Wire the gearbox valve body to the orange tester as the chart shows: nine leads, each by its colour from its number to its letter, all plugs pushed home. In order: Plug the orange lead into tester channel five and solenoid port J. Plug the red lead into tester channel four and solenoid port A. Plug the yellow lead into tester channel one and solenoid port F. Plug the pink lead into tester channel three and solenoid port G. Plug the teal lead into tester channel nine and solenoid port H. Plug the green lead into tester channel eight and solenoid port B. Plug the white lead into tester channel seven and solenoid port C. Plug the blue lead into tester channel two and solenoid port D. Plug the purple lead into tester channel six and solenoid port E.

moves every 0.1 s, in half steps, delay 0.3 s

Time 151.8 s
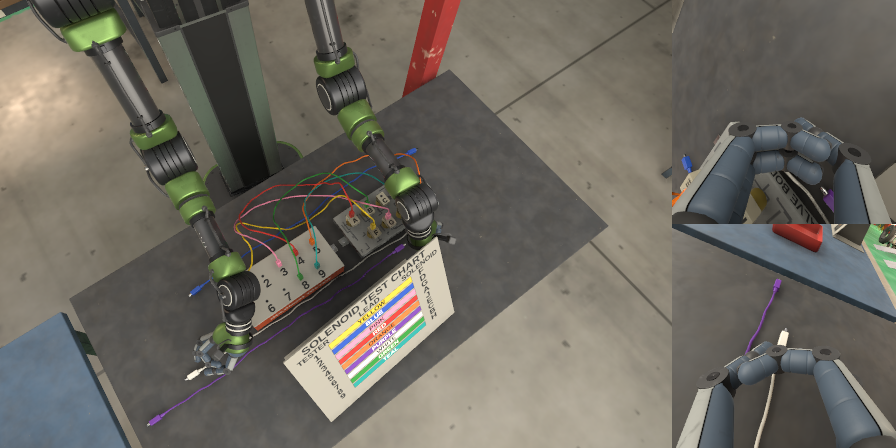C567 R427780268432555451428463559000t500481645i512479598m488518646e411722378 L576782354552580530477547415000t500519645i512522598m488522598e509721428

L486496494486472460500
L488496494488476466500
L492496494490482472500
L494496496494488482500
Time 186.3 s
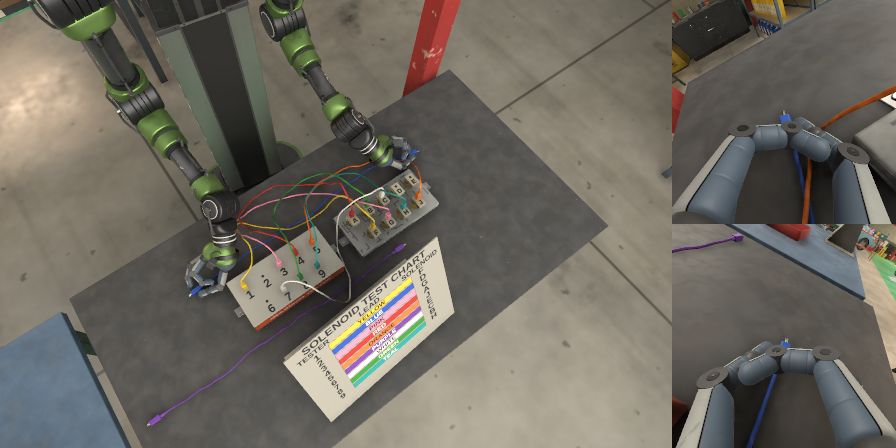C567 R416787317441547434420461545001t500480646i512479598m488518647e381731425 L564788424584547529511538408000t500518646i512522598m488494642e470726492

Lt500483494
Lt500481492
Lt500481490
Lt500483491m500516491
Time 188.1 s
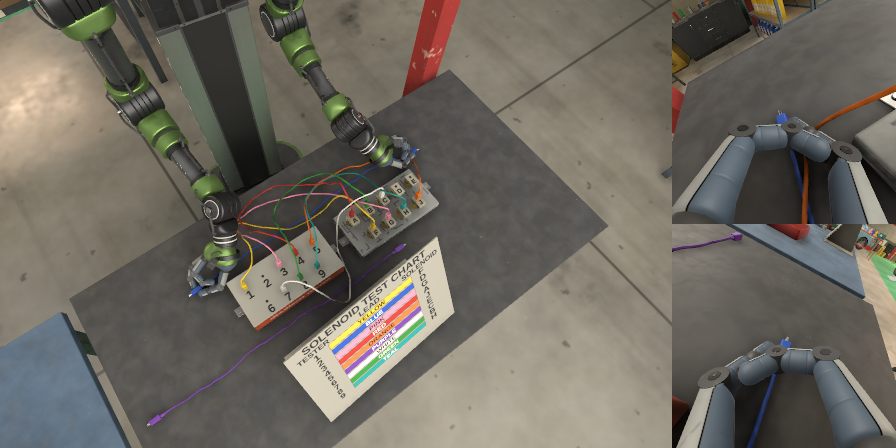C567 R416788317440546435420461546000t500482645i512479598m488508643e381731425 L564788424584547529511538408000t500511645i512522598m488491643e471726492

Rt500511496
hold
hold
R496490502502500496500 L498490502498500502500
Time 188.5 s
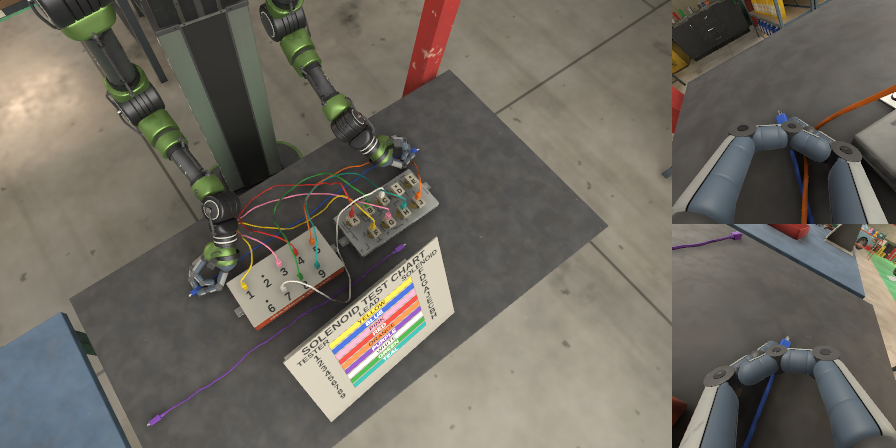C567 R416788318440547435420461546000t500486645i512479598m488507643e381731425 L564788424584547529511538408000t500511645i512522598m488491643e470726492

R494476506502500490500 L496480500496498504500
R490452510506500480500 L494458498492496510500
R490432514508500472500 L492438492488492514500
R502412512512502464500 L492420484484490522500
R518402508516504458500 L490408476480490526500
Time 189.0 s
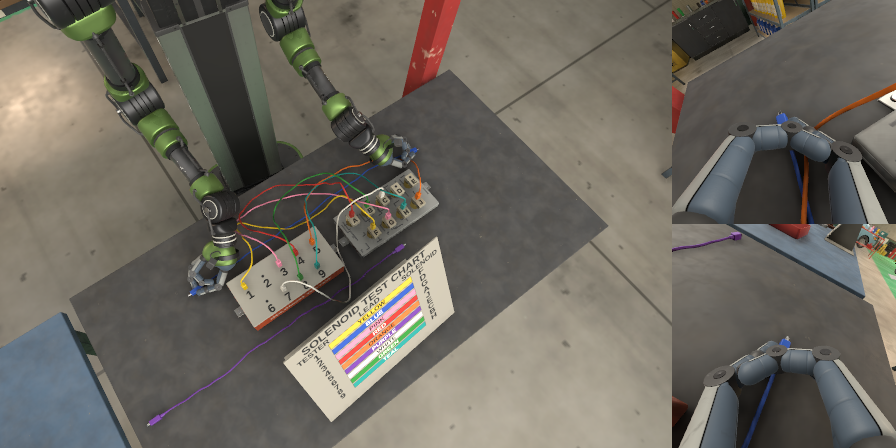C567 R415787318441548435419462545000t500486646i512479598m488507643e381731426 L564787424583547529511538408000t500511645i512522598m488491643e470726492

R540398502520504456500 L490402466478490532500
R558402498524504456500 L488400458478490534500
R568406494524504456500 L488402450476492538500
R572410496526504456500 L486404448476492540500
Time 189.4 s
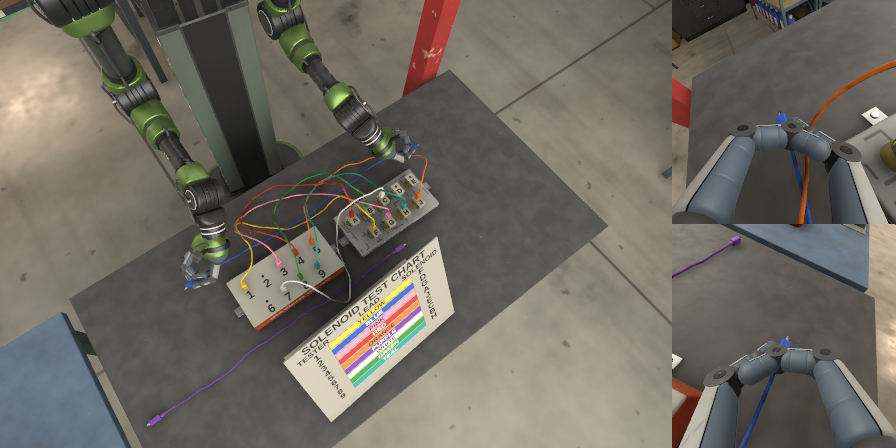C567 R415775320450561439414474544000t500486646i512479598m488507643e378730431 L563776422577558529512531406000t500511645i512522598m488491643e469726492

R572414498528504458500 L486406446476494542500
R570416502528504458500 L484410446476496542500
R570422502528504458500 L484416444476498544500
R570430504528504458500 L484424444476498544500
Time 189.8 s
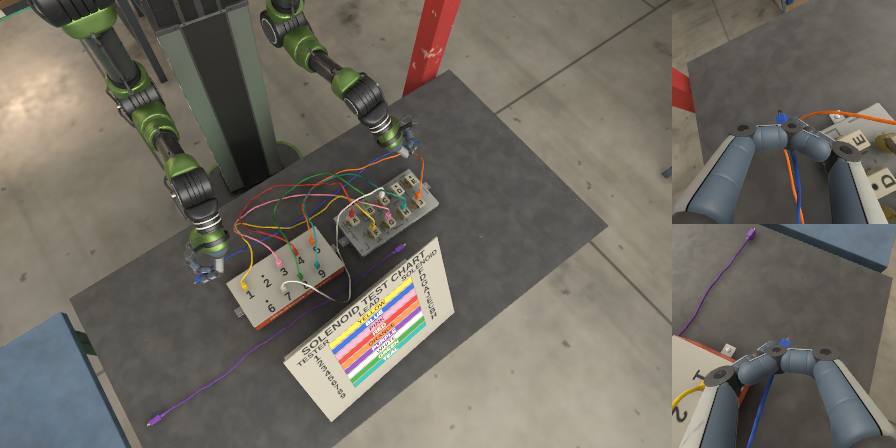C567 R425761319466579449411490544000t500486646i512479598m488507643e382731426 L561761415562575523511521403000t500511645i512522598m488491643e472728486

R570442504528502458500 L484436444476500544500
R568452504528502460500 L484448446476500546500
R564468506528502460500 L486464450474500546500
R560484506528502460500 L486480452476502546500
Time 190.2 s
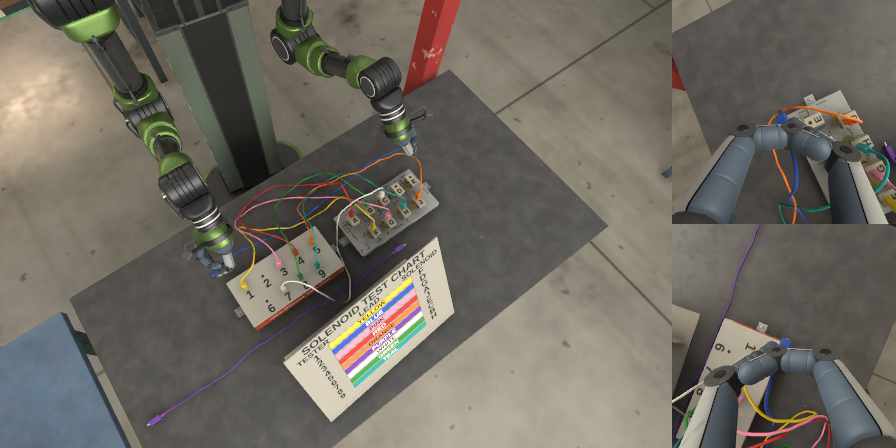C567 R437749320485592463411503545000t500486646i512479598m488507643e389732416 L558748405543590513509510401000t500511645i512522598m488491643e480731474

R554506506530502462500 L488502458476502546500
R546526504530502462500 L490522464476502546500
R536548502530504464500 L494544472476502546500
R526564502528504464500 L496562480478502546500
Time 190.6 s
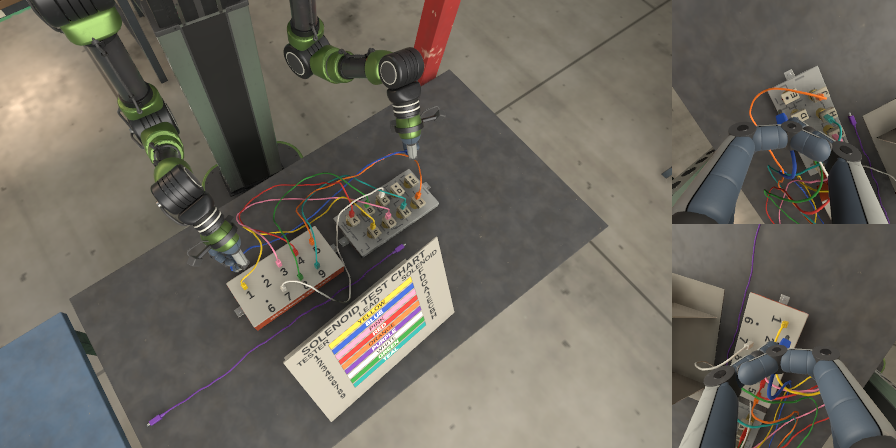C567 R449743321505597478414515548000t500487646i512479598m488507643e393731409 L555742396519598500508499400000t500511645i512522598m488491643e489732465

R516578502528506466500 L498576488478502546500
R508586502528506466500 L500582494478502546500
R502586500526506468500 L500584498478502544500
R498580500524504472500 L502578500480500538500
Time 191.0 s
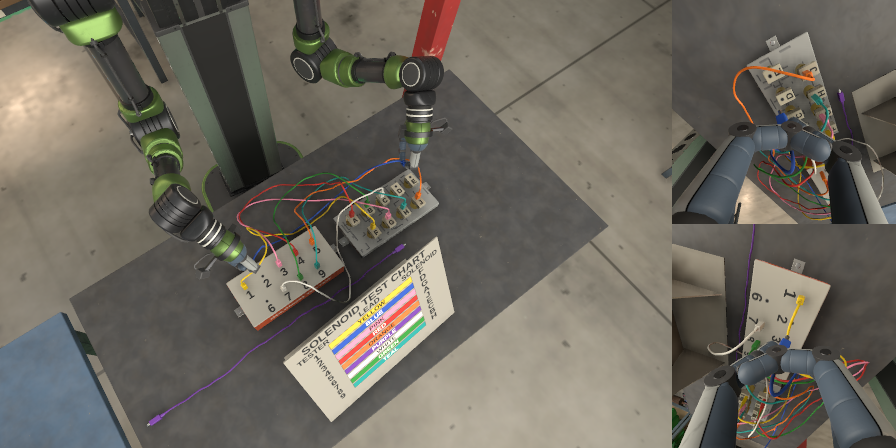C567 R456749321524597494418524553000t500487646i512479598m488507643e394731407 L553748391494599488508488401000t500511645i512522598m488491643e493732462

R498562500518504478500 L500562502484500530500
R498544500512504484500 L500542502490500520500
R498524502 L500522502
hold
